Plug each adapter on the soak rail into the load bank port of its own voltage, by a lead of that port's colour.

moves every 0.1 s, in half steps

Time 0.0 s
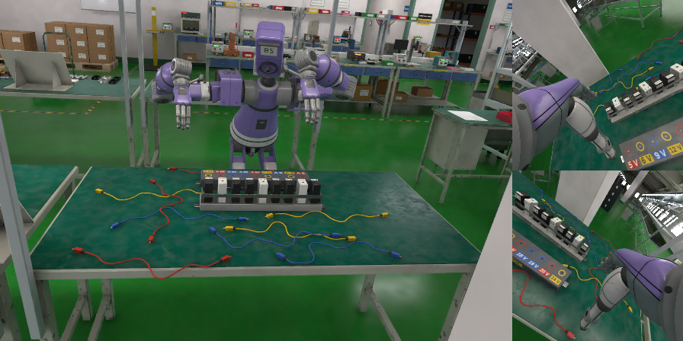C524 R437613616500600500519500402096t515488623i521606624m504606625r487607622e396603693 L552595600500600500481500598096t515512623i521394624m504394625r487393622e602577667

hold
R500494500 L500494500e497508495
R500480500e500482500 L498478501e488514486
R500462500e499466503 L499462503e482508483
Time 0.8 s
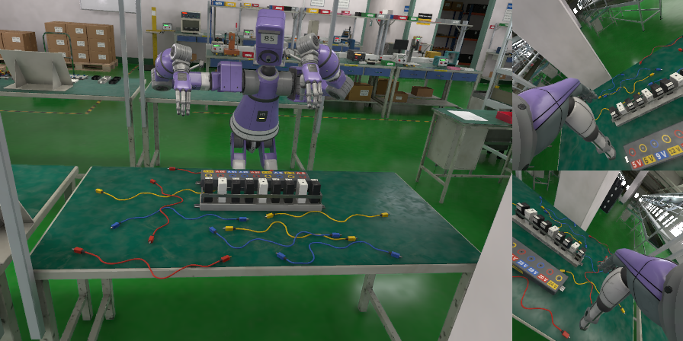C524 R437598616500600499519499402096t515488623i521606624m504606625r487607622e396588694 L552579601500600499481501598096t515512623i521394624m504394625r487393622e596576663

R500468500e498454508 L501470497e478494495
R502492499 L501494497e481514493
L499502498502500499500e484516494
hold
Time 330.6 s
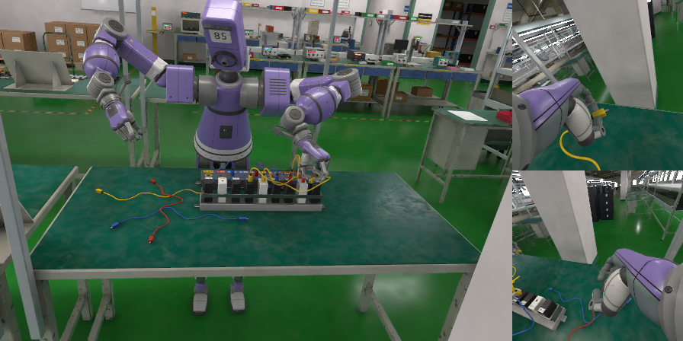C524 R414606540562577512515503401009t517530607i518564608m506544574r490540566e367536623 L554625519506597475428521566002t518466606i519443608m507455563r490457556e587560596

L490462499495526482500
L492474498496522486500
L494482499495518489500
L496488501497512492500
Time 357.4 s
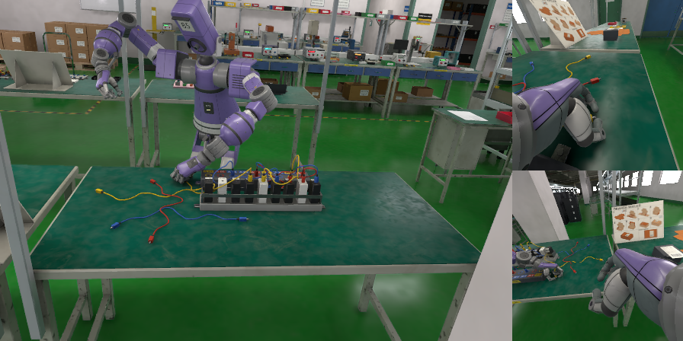C524 R356606663563577490481503402009t517530607i518564608m506544574r490540566e339536757 L434673607470587538579501561008t516470607i519439609m507456570r490459562e514591642

Lt501504501i499495499m500500503r500501503
Lt501502499
Lt501499499m499500503r500500503
Lr500500503
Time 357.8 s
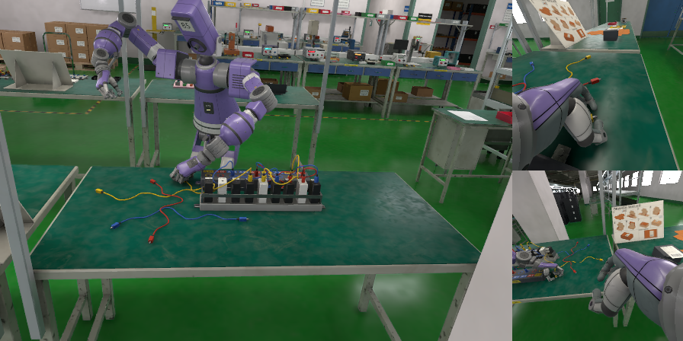C524 R356606663563577490481503402009t517530607i518564608m506544574r490540566e339536757 L434673606470588538579501561012t517472606i518435608m506456573r490460565e514591642

L501500502m499500503
Lr500500502
L502500499m500500502
L504500495
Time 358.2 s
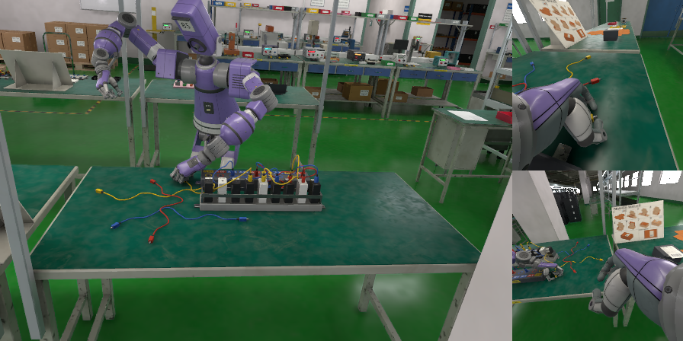C524 R356606663563577490481503402009t517530607i518564608m506544574r490540566e339536757 L434673606470588538579501561011t517471606i518434608m506457575r490460567e514591642

L508498490
L508498487r500500499
L510498486
L508498490m500500499
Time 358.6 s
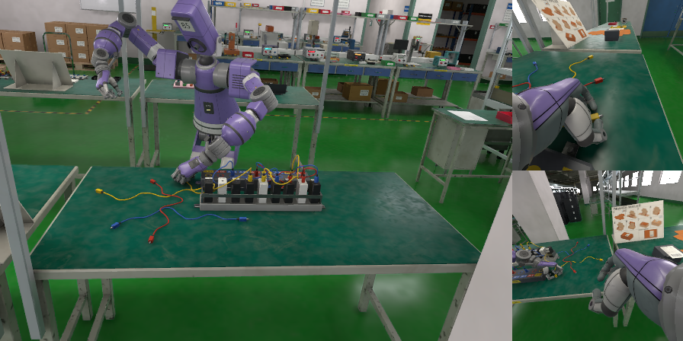C524 R356606663563577490481503402009t517530607i518564608m506544574r490540566e339536757 L436672604470587538579500561011t517471606i518434608m506456575r490460567e514591642

hold
L501500497
hold
hold
hold
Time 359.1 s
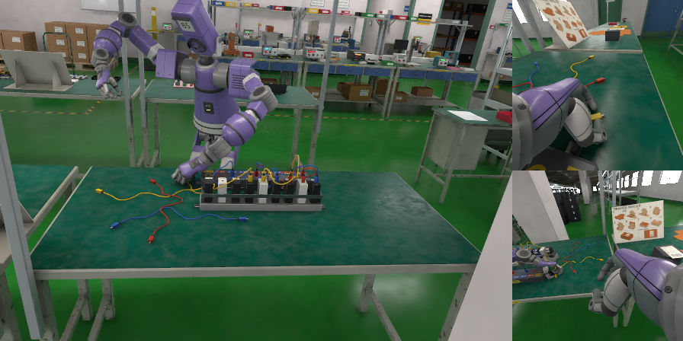C524 R356606663563577490481503402009t517530607i518564608m506544574r490540566e339536757 L436672603470587538579501561011t517471606i518434608m506457574r490460566e514591642

L508504497500502500500
L513506494502504499500
L508504495502504499500
L502502499
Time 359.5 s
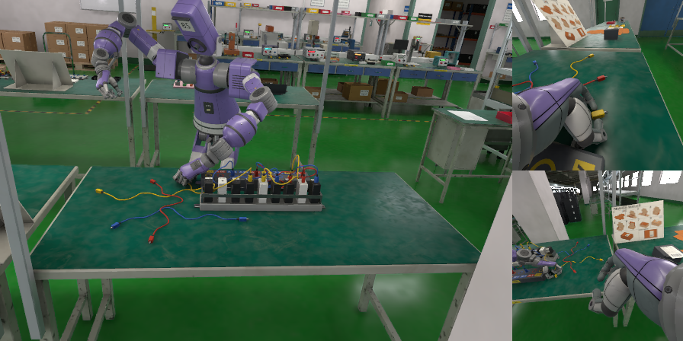C524 R356606663563577490481503402009t517530607i518564608m506544574r490540566e339536757 L438673602471587539581500559011t517471606i518434608m506457574r490460566e514593642

hold
hold
hold
L499502498496494498500
L501504497495486496500
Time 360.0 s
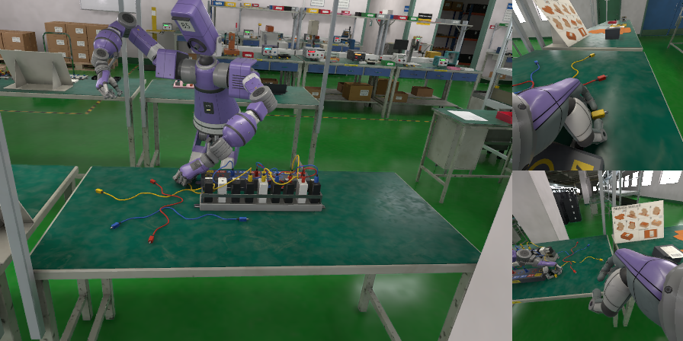C524 R356606663563577490481503402009t517530607i518564608m506544574r490540566e339536757 L438673602471588537579500562011t517471606i518434608m506457574r490460566e514592642

L502502499496488498500
L502502499497492499500
hold
hold
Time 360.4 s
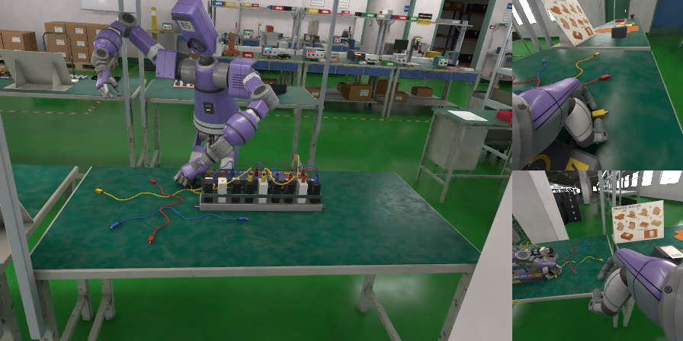C524 R356606663563577490481503402009t517530607i518564608m506544574r490540566e339536757 L438674602470589534575500566011t518471606i518434608m506457574r490460566e515590643

L500502500499500498500
Lt500496500i500505500
hold
hold
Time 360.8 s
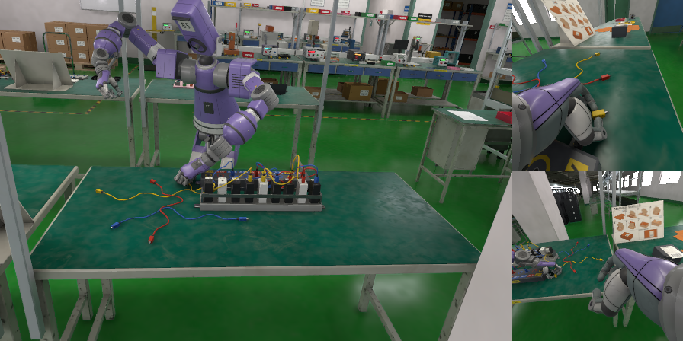C524 R356606663563577490481503402009t517530607i518564608m506544574r490540566e339536757 L438674602470589534575500566006t518468606i518438607m506457574r490460566e515590643

Lt499498500i500505500
hold
L500502500t500498500i501505500
Li500500501
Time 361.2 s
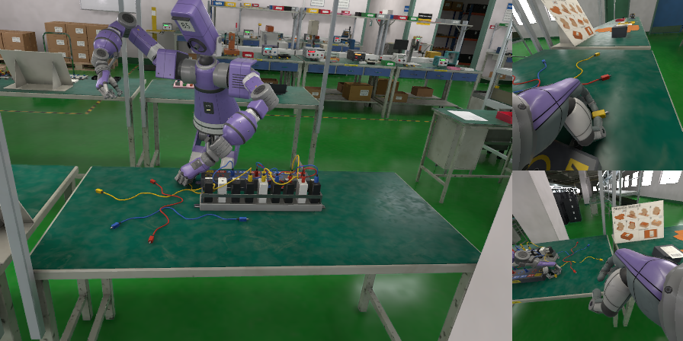C524 R356606663563577490481503402009t517530607i518564608m506544574r490540566e339536757 L438674602470589534575500566003t518467606i519442608m506457574r490460566e515590643

Lt500495498i501506497m500500499r500500498
Lt501488494i502512493m500500497r500500497
Lt502483490i504517489r500500497
Lm500500497r500500497
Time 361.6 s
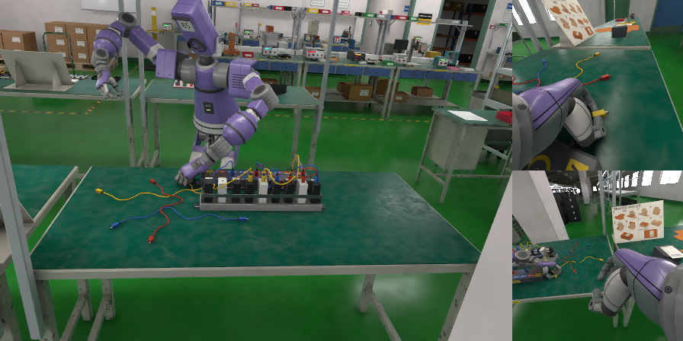C524 R356606663563577490481503402009t517530607i518564608m506544574r490540566e339536757 L438674602470589534575500566001t518465606i518442608m506457571r490460563e515590642

Lt502482490i504518489m500500497r500500497
Lt502482489m500500497r500500497
Lm500500497r500500497
Li504518488m500500497r500499497
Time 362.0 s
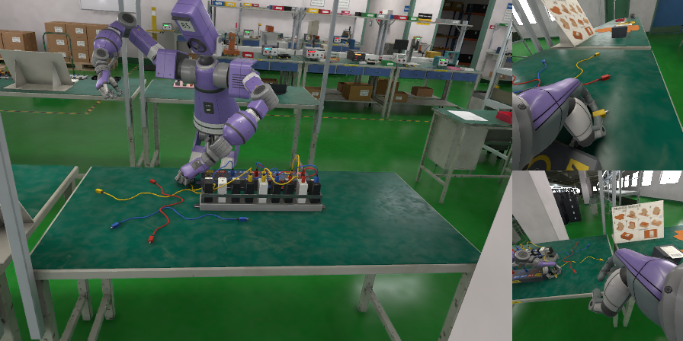C524 R356606663563577490481503402009t517530607i518564608m506544574r490540566e339536757 L438674602470589534575500566001t518465606i518443608m506457568r490460559e515590643

hold
Lm500500497r500499498
hold
hold
L503484501498500501500t501482489m500499498r500499499
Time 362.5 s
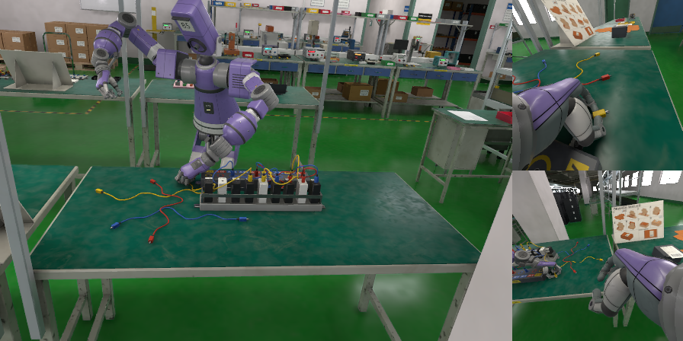C524 R356606663563577490481503402009t517530607i518564608m506544574r490540566e339536757 L438673602470589534575500566001t519465606i518443608m506456564r490458557e515590643

L506464501496502501500
L509446499487506499500t500486492i503515491r500499499
L516440499478508495500t500490495i502511494m500499499r500499498
L523440499471510495500t500492496i502509495
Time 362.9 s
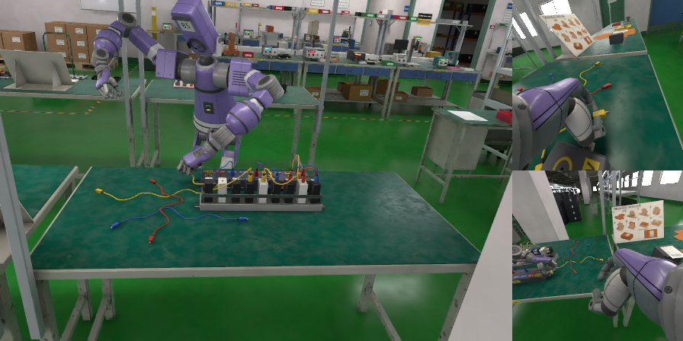C524 R356606663563577490481503402009t517530607i518564608m506544574r490540566e339536757 L441662601473594523578507562002t518465606i518443608m506455562r490457555e520580644

L524450501468512495500t500491495i502510494r500499500
L523460499466512496500t500492496i502509495
L523466499465510494500r500500501
L522470500467510493500
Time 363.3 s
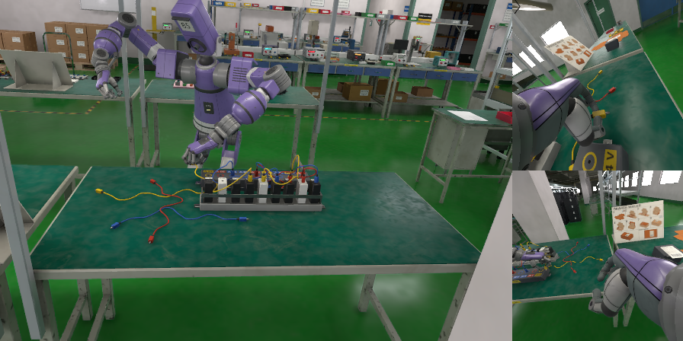C524 R356606663563577490481503402009t517530607i518564608m506544574r490540566e339537757 L447653600478598499583519552002t518465606i519443608m506455562r490456556e526570648

L519474500467512493500t501491495i502510494
L521480498466512491500t501492496i501509495
L522482500466510491500
L520482501466512491500
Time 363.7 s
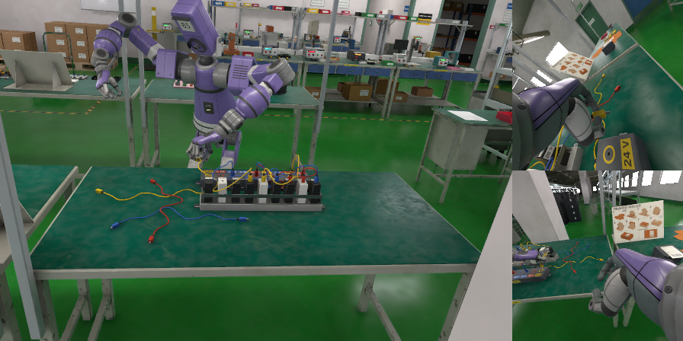C524 R356606663563577490481503402009t517530607i518564608m506544574r490540566e339537757 L452648599483595475589526538002t518466606i519443608m506455562r490457556e530564651

L519486500467512490500
L518488498467510490500
L516490499467510490500e497476507
L516492499466512489500e493478504
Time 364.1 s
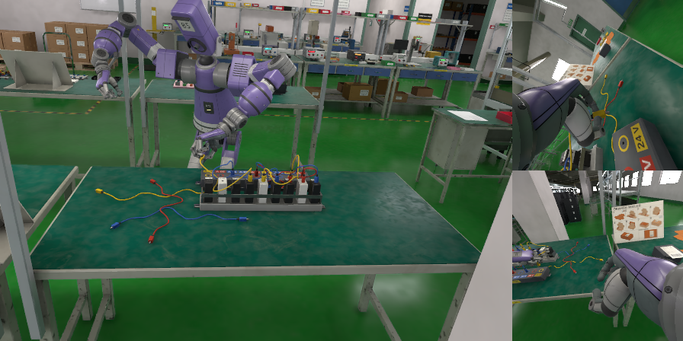C524 R356606663563577490481503402009t517530607i518564608m506544574r490540566e339536757 L456645598486587453593527523002t518466606i519443608m506455562r490457556e531559654

L516496499466512489500e501488504
L514498500466510489500e511504505
L516498499468510488500e513506506
L514502500468512488500e511514502
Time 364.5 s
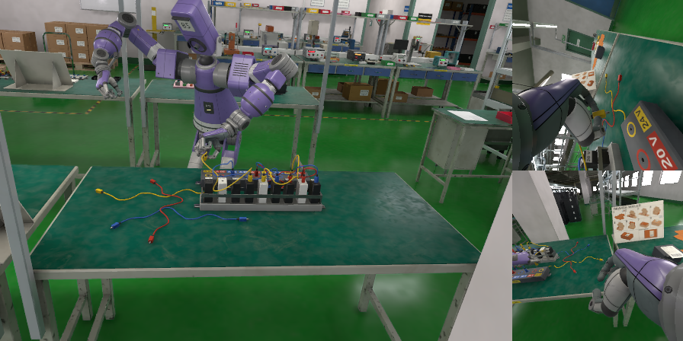C524 R356606663563577490481503402009t517530607i518564608m506544574r490540566e339536757 L459644597489574433597523509002t518466606i519443608m506455562r490457556e532559655

L512502497468514488500e514514503
L512508497467514486500e506516498
L511510498467512486500
L509514499471512488500
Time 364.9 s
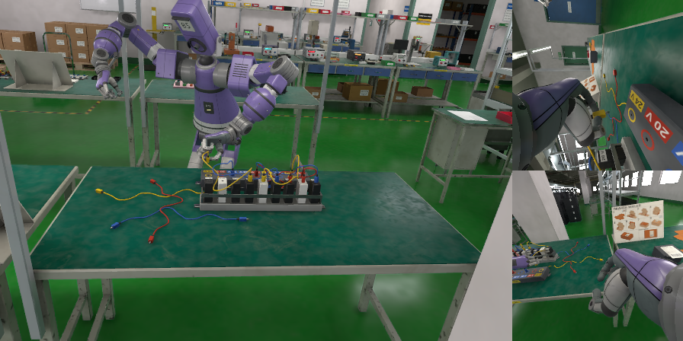C524 R356606663563577490481503402009t517530607i518564608m506544574r490540566e339536757 L461645596488556418599513494002t518466606i519443608m506455562r490457556e534562655

L506516498472512487500e507526496
L506520498478510488500e513534498
L503522498482508490500e504530495
L503524498488506493500e495522492
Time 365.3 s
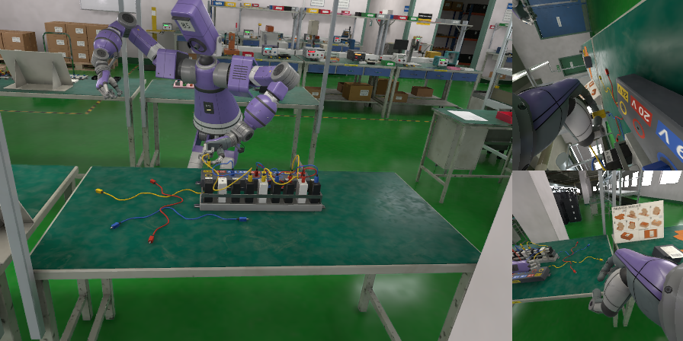C524 R356606663563577490481504402009t517530607i518564608m506544574r490540566e339536757 L462649595486543411599503485002t518466606i519443608m506455562r490457556e535568654

L502520499493504497500
hold
hold
hold
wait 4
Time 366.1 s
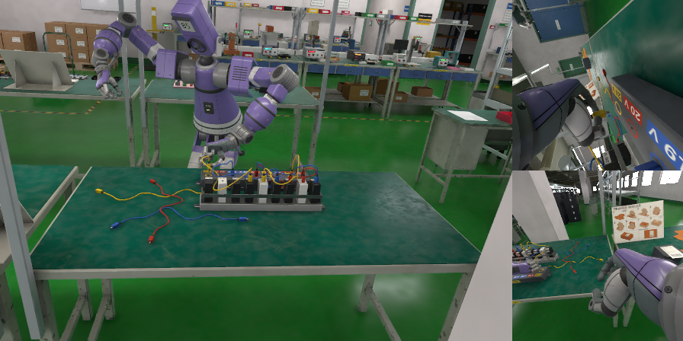C524 R356606663563577490481503402009t517530607i518564608m506544574r490540566e339537757 L463651595485542411599502484002t518466606i519443608m506455562r490457556e535570653

L497512499503500501500
L496522501504500502500
L497520499
L500512500
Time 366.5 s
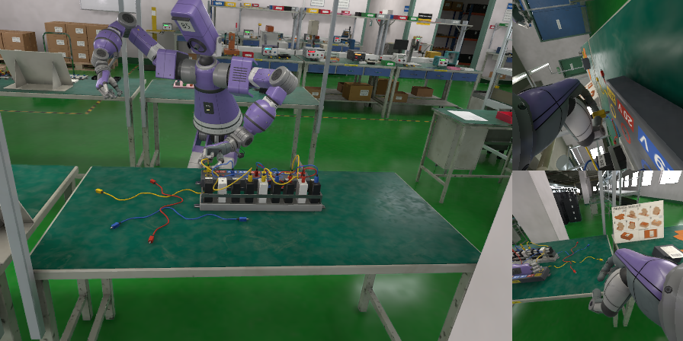C524 R356606663563577490481503402009t517530607i518564608m506544574r490540566e339537757 L462654595484543411599504484002t518466606i519443608m506455562r490457556e534572652

L500508500
L500506500
L500506500
L500506500
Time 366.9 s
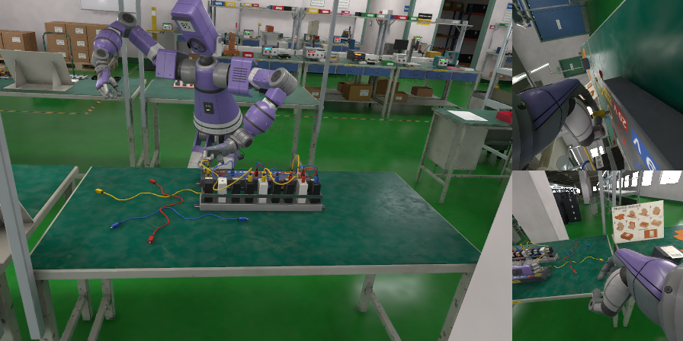C524 R356606663563577490481503402009t517530607i518564608m506544574r490540566e339537757 L462656595484543411599504484002t518466606i519443608m506455562r490457556e533574651

hold
L501506502
L501506502
L501508502i502510494m500500501
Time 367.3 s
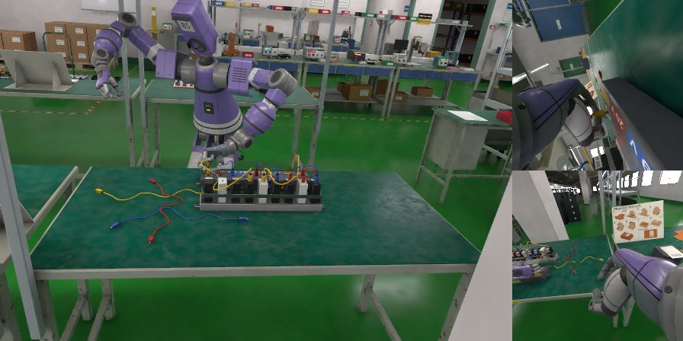C524 R356606663563577490481503402009t517530607i518564608m506544574r490540566e339537757 L462657595484543411599504484002t517466606i519443608m506455562r490457556e533574651

Lt502489494i502511492
L503506501t503487493i503513491
Lt503485492i503515490
Lt504483491i504516489
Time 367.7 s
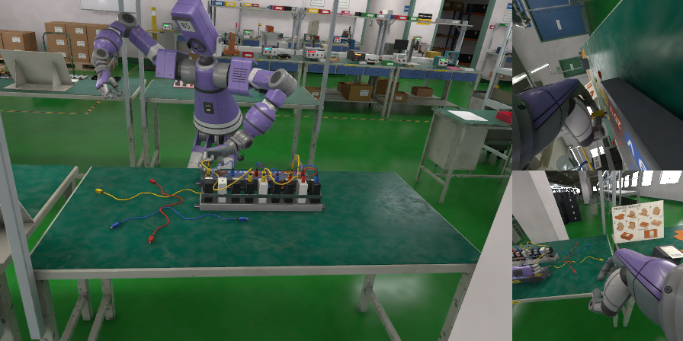C524 R356606663563577490481503402009t517530607i518564608m506544574r490540566e339537757 L462657595484543411599504484002t517466606i518443608m506455563r490457556e533575651

Lt503481489i504518488
hold
hold
L501506502
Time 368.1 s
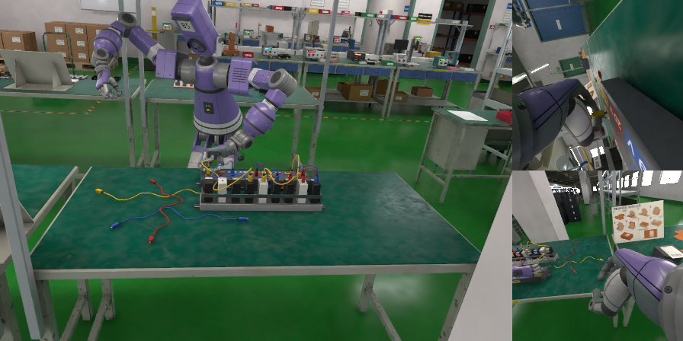C524 R356606663563577490481503402009t517530607i518564608m506544574r490540566e339537757 L462657595484543411599504484002t517466606i519443608m506455563r490457556e533575651

L503508501
L503510501
L503510501
L503512501
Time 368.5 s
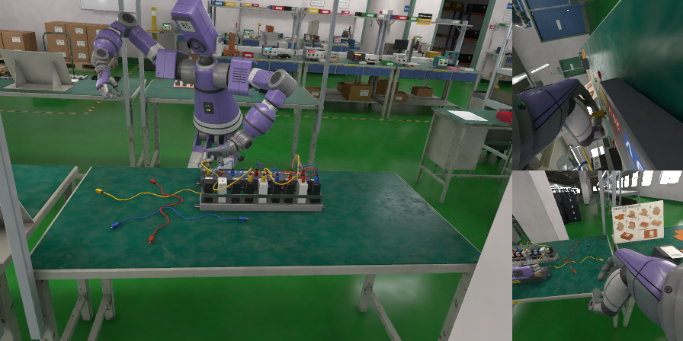C524 R356606663563577490481503402009t517530607i518564608m506544574r490540566e339537757 L462658595484543411599504484002t517465606i518443608m506455563r490457556e533575651

L504514502
L504514502
L503510501
L503510501
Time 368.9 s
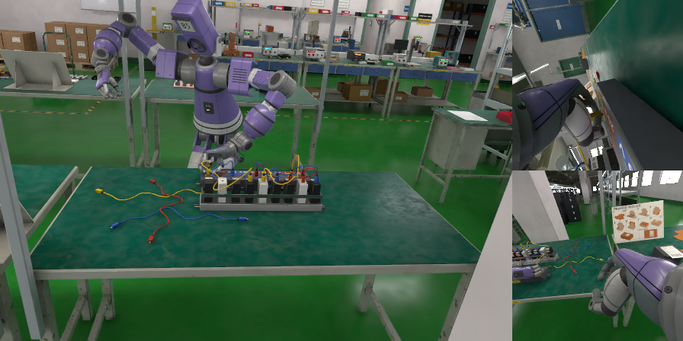C524 R356606663563577490481503402009t517530607i518564608m506544574r490540566e339537757 L462659596484543411599504484002t517465606i518443609m506455563r490457556e533576651

L503510501
L503510501
L503510501
L504508499
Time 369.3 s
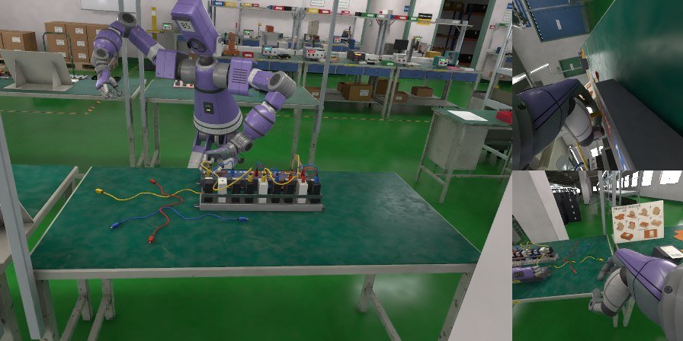C524 R356606663563577490481503402009t517530607i518564608m506544574r490540566e339537757 L462660596484543411599504484002t517465606i518442609m506455563r490457556e532577650

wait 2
L503506501t504486493i503515490m500500499
L503504501t503491495i502511492
L500502500t503493497i501509494
L500500500t503495498i501507495
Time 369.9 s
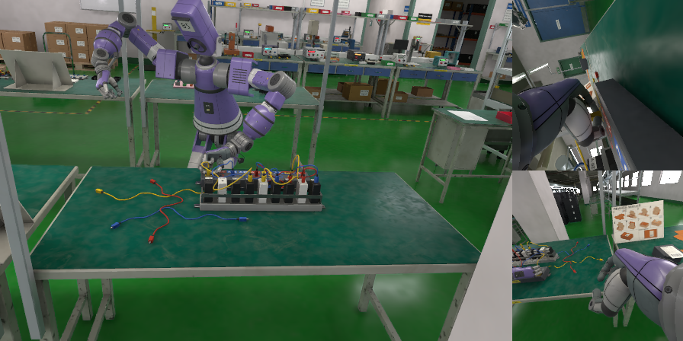C524 R356606663563577490481503402009t517530607i518564608m506544574r490540566e339537757 L462660596484543411599504484002t517466606i518443608m506455562r490457556e532577650

Lt503496499i501506497
L500500500t502498499i501504498m500500501
Lt501498499m500501502r500501501
Lt500499499i500503498m500501503r500501502
Lm500501503r500501503
Lm500500503r500501503
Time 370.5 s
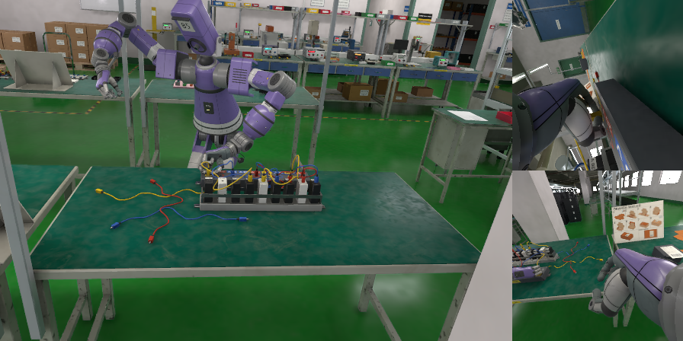C524 R356606663563577490481503402009t517530607i518564608m506544574r490540566e339537757 L462660596484543411599503484002t518466606i518443608m506456565r490458558e532577650

Li500502499m500500503
Lr500501502
Lt500499500
Lt500499500i500501500m500500499r500500499
Lt500501500i500499500
Lt500501500
Lt500502500i500498499
Lt500503501i499497500
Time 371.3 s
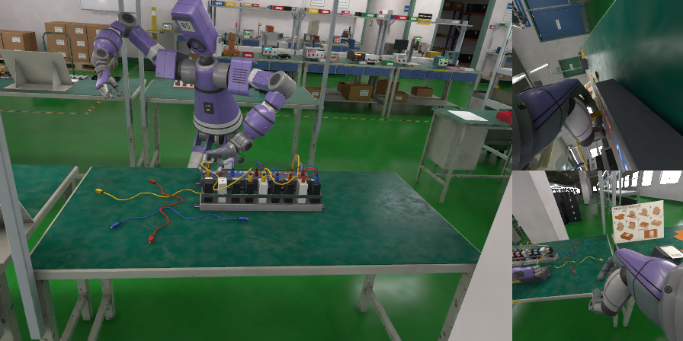C524 R356606663563577490481503402009t517530607i518564608m506544574r490540566e339537757 L462660596484543411599504484004t518468606i518441608m506456566r490459559e532577650

Lt500504500i499496500
Lt500502500i499496500m500500503r500500503
Lm500500505r500501505
Li500499500m500500506r500501505
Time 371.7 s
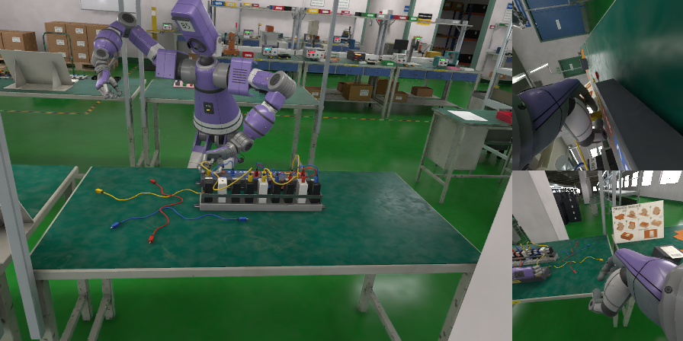C524 R356606663563577490481503402009t517530607i518564608m506544574r490540566e339537757 L462660596484543411599504484010t518471607i518436608m506456569r490459562e532577650

L501498502r500501504
L501488509
L502478518m500500502
L505470523e516476513
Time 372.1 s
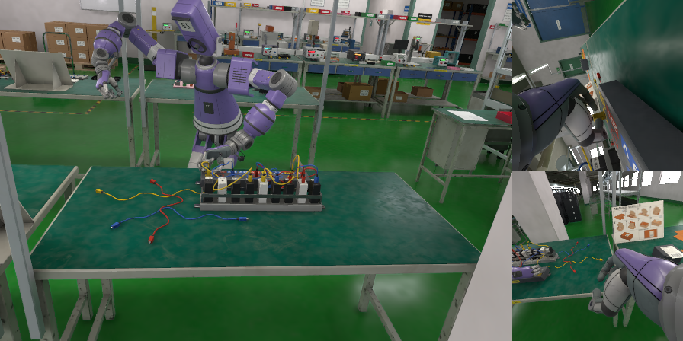C524 R356606663563577490481503402009t517530607i518564608m506544574r490540566e339537757 L462657598484543411599504484010t518471607i518436608m506456573r490460565e534575652

L505466526e517472515
Re498496497 L503474519e513480513
L503484512e508488509
L502494506
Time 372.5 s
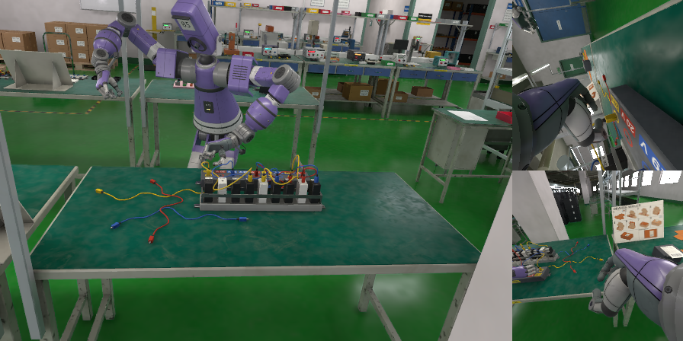C524 R356606663563577490481504402009t517530607i518564608m506544574r490540566e338536756 L463652602484543411599503484010t518471607i518436608m506456574r490460566e537570654

hold
hold
hold
hold
L503484508501500502500t499504500i499496500
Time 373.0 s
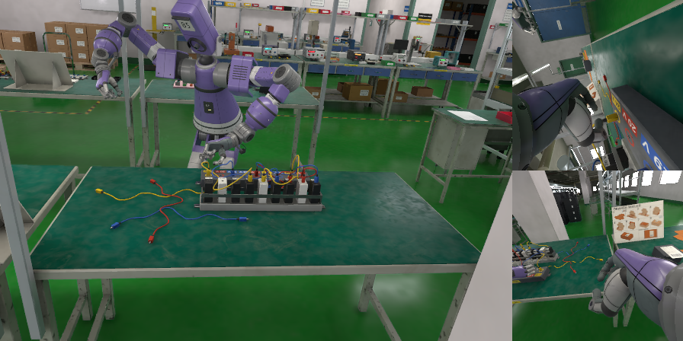C524 R356606663563577490481503402009t517530607i518564608m506544574r490540566e339536757 L463651602484543411599504484010t518471607i518436608m506456574r490460566e537570655

L507468514502500503500
L514452515507496510500
L522442507513492516500
L531442496519490518500
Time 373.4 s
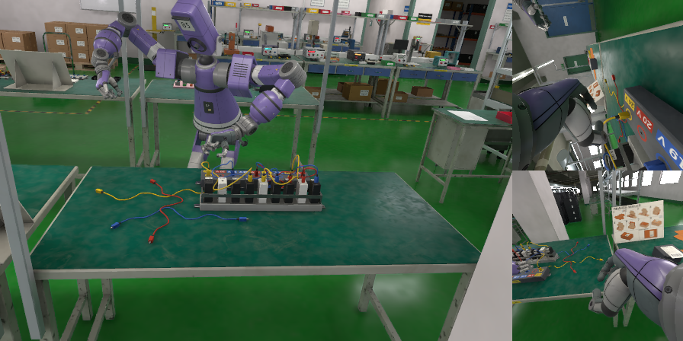C524 R356606663563577490481503402009t517530607i518564608m506544574r490540566e339536757 L466642605484547413599511488016t517475607i517432608m506456574r490460566e545566662

L534450487522488519500e548492555
L537456480525486520500e539500549
L537462480527484518500
L539468479525484517500
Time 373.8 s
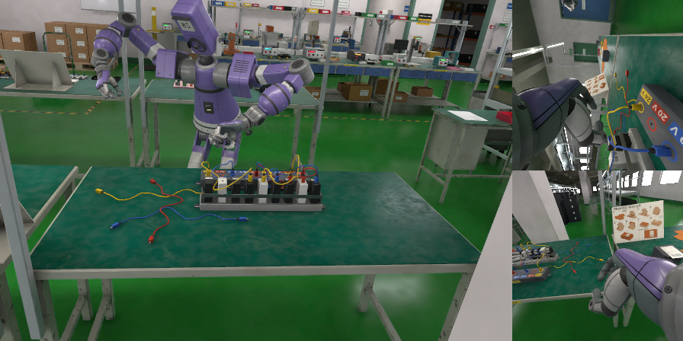C524 R356606663563577490481503402009t517530607i518564608m506544574r490540566e339536757 L474632601485560421596526501016t517475607i517432608m506456574r490460566e555565674

L539474479526484514500
L539476479527484511500
L536480481525484510500
L531484485522484507500
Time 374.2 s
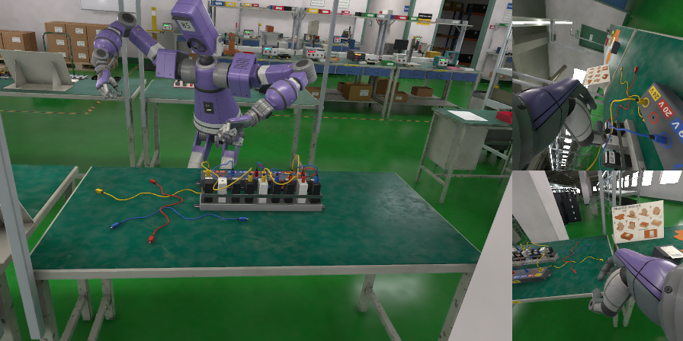C524 R356606663563577490481503402009t517530607i518564608m506544574r490540566e339536757 L483627598487573433592534519016t517475607i517432608m506456574r490460566e559565680

L522488490515488505500
L516492492509492503500
L510496493506496501500
L505500497504498499500
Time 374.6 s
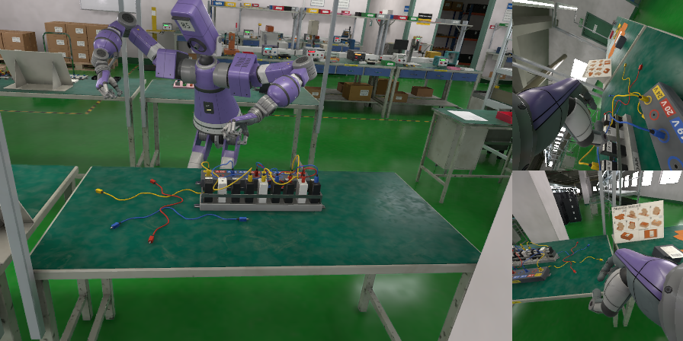C524 R356606663563577490481503402009t517530607i518564608m506544574r490540566e339536757 L487626596489579439590534528016t517475607i517432608m506456574r490460566e558563680

hold
L500500500
hold
hold
Lt501502504i499496505
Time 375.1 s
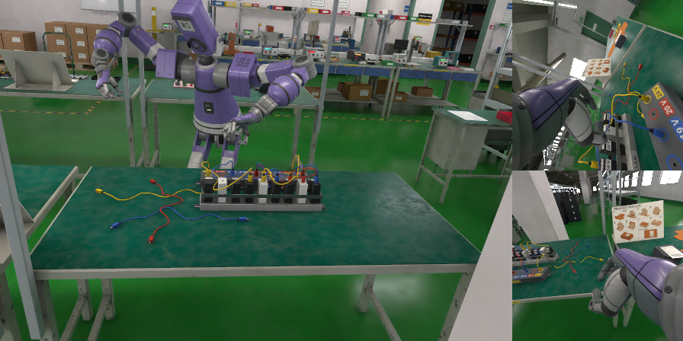C524 R356606663563577490481503402009t517530607i518564608m506544574r490540566e339536757 L487626596490579440590534529016t517475607i517432608m506456574r490460566e558562680

Lt501512513i498485514
Lt500525517i498472516
Lt499532512i500469509
Lt499524504
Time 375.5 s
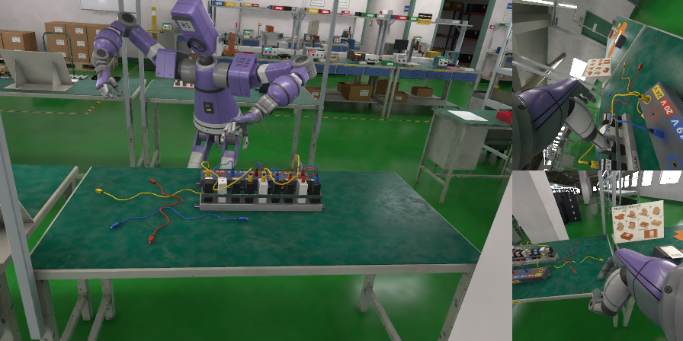C524 R356606663563577490481503402009t517530607i518564608m506544574r490540566e339536757 L487626596490579440590534529061t517504625i515399625m506456574r490460566e558562680

Lt498512499i501491498
Lt498505498
Lt499503499i500499500
hold
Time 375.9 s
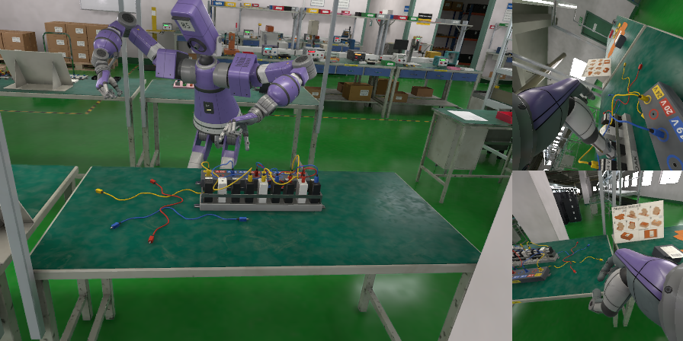C524 R356606663563577490481503402009t517530607i518564608m506544574r490540566e339536757 L487626596490579440590534529073t515512623i515394623m506456574r490460566e558562680

L503498501501498502500t500490501i500512502
L509496496506494501500t500483502
L519494492513490501500t500485501i500511501
L527490490518486502500t500488500i500509500
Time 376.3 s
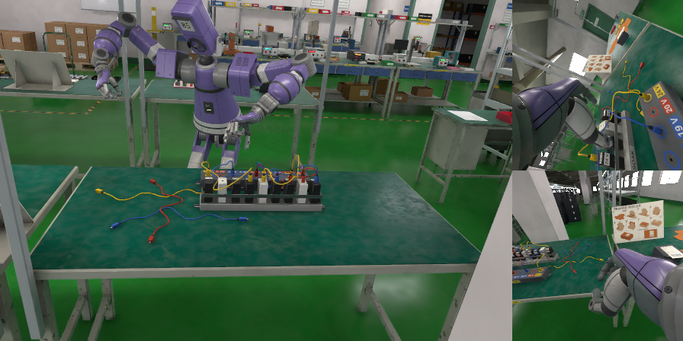C524 R356606663563577490481503402009t517530607i518564608m506544574r490540566e339536757 L490625595492583445588532536050t515496625i516407626m506456574r490460566e557559680

L532490491523482502500t500489500i500512500
L538492489524478501500t499487500i499511500
L538492489526476500500t500488500i500511500
L539494491525476498500t500490500i500512500
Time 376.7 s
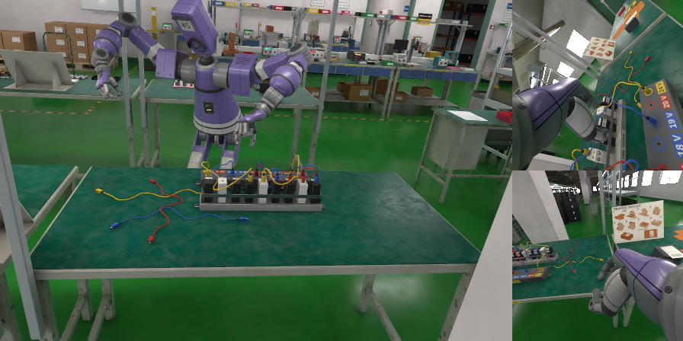C524 R356606663563577490481503402009t517530607i518564608m506544574r490540566e339536757 L499623593499592461580524555028t515482625i515422626m506456574r490460566e552549680

L541496493527474497500t500492500i500512500
L540500495524472496500t500499499i500504499
L537502497523472495500t501487497i501514497m500500498r500500499
L535506499520474494500t500498500i500503500m500501500r500500501
